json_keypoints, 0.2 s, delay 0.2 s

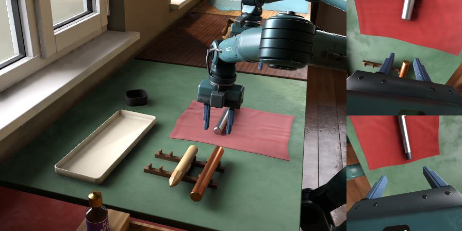R 445 -159 932, 1 21 -98, 100 -1 1, 94. L 456 153 858, 1 0 -100, -100 1 -1, 50. Base. Camera 279 1093 1380, 27 -85 -46, -95 -32 2
{"right": {"points": [443.8, -184.1, 1049.2, 387.8, -158.8, 931.4, 501.8, -159.9, 932.1]}, "left": {"points": [454.4, 153.4, 977.9, 420.8, 153.5, 857.4, 491.0, 152.4, 858.3]}, "base": [0.0, 0.0, 0.000]}

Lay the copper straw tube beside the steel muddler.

{"right": {"points": [443.9, -183.8, 1049.4, 387.9, -158.7, 931.5, 501.9, -159.7, 932.3]}, "left": {"points": [448.1, 244.6, 984.8, 411.1, 245.8, 864.6, 486.3, 244.7, 865.0]}}
